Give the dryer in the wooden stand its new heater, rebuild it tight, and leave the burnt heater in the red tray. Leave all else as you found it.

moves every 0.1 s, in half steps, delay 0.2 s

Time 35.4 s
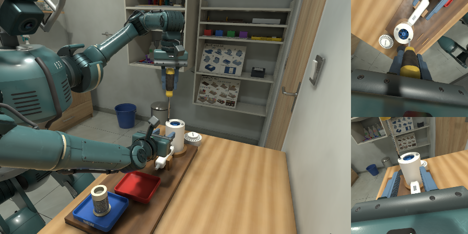C526 R497593403535517592593500464046e435543306 L500561427499600500402499483029e465510493

L500494500498584499500e506508502
L502498501498606499500
L500498500498614499500
L500500500500618500500e510518502
L500500500500620500500
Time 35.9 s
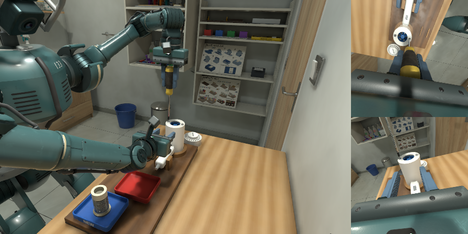C526 R497593403535517592593500464046e435543306 L500559426499600500416499554029e467513493

L501500498498622499500e504508500
L500500500498622499500
L500498500498622499500e506510500
L500500500500620500500
L500498500500620500500
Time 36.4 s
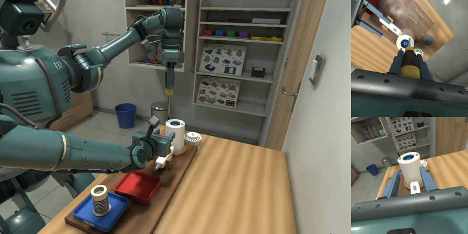C526 R497593403535517592593500464046e435543306 L500559427500600500511500599029e469517494

L500500500500622500500e508514501
L500500500498622499500
L500500500498622499500
L500500500500622500500e506512500
L500500500500622500500
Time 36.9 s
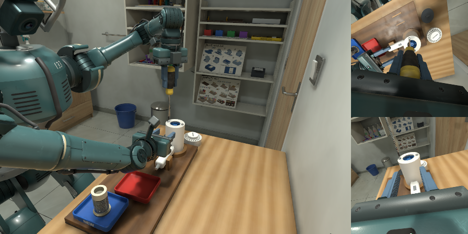C526 R497593403535517592593500464046e435543306 L500559427500600500594500534029e471521494

L498498499498620499500
L500500500498620499500e506512500
L500500500498622499500
L500498500500620500500
L500500500500612500500e505510498
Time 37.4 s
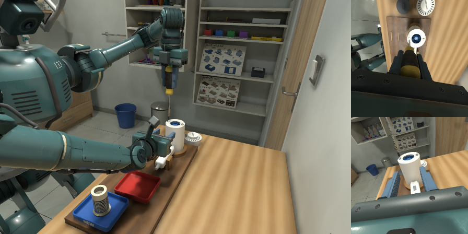C526 R497593403535517592593500464046e435543306 L500559426500600499571500430029e473525494

L500500500498598499500
L500498500498560499500
L500500500500522500500
L500500500
hold
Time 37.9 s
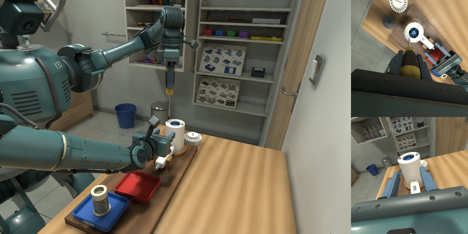C526 R497593403535517592593500464046e435543306 L500559426499600500510500401029e474527494

hold
L497508501500494500500
L497516501500482500500
L500514500500450500500
L500506500500418500500e495490502
L501504498502396501500
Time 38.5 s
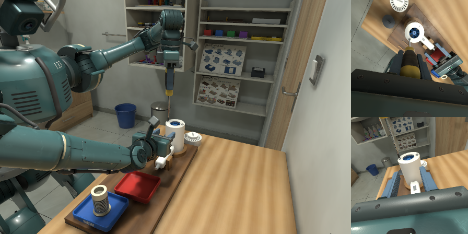C526 R497593403535517592593500464046e435543306 L499561427499600500521500402029e474528494

L501504498502384501500e494486500
L501504498502380501500
L500504500500378500500e494488500
L500504500500378500500
L500504500500378500500e491484501
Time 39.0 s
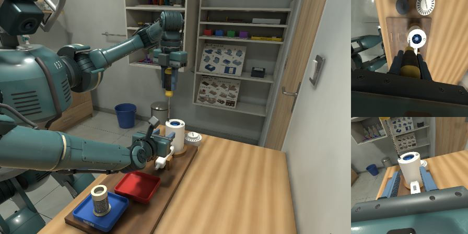C526 R497593403535517592593500464046e435543306 L499561427500600500597500475029e472524494

L502504501502378501500
L502504501502378501500
L502504501502378501500e494486500
L500504500502378501500
L500504500502378501500e490482498
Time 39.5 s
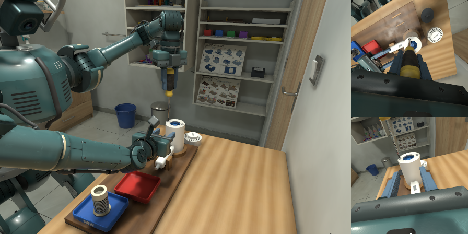C526 R497593403535517592593500464046e435543306 L499561427500600500573500568029e470520494

L500504500502378501500
L500504500502378501500
L500504500502380501500e492482499
L499504502500378500500
L499504502500378500500e487482500
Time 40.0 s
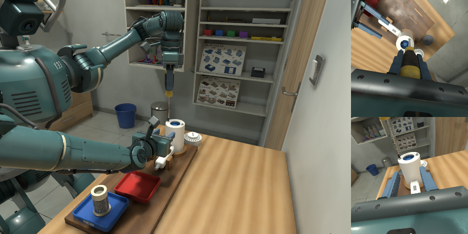C526 R497593403535517592593500464046e435543306 L500561426500600501470499595029e468516494

L500504500501378503500
L500504500501382503500e489480494
L500504500502388501500
L498504499502402501500
L500496500502446501500
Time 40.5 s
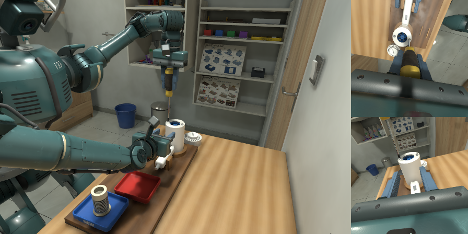C526 R497593403535517592593500464046e435543306 L500561427499600500401499516029e465511493

L500490500499494502500
L500488500499546502500e500500500
L500494500498582499500e506508502
L500498500498604499500
L500500500498616499500
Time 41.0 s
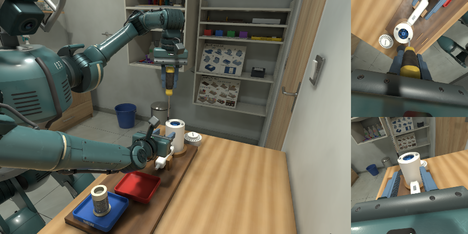C526 R497593403535517592593500464046e435543306 L499559427499600500400499505029e465511493

L500500500498620499500e510516502
L500500500500622500500
L500498500500620500500
L503500499498620499500e508516501
L502500501498620499500
